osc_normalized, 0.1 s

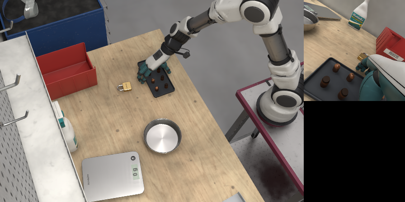R 690 -440 13, 2 8 -100, 100 1 2, 96, tips 16 -19 119, 21 111 121, 4 116 120, -13 112 118. Camera 1106 343 1300, -23 -45 -86, -91 41 3

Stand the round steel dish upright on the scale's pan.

[-0.004, -0.001, 0.055, 0.000, 0.000, 0.000, -1.00, -0.012, -0.028, -0.011, 0.000, -0.036, 0.020, 0.000, -0.014, 0.008, 0.006, -0.033, 0.019]
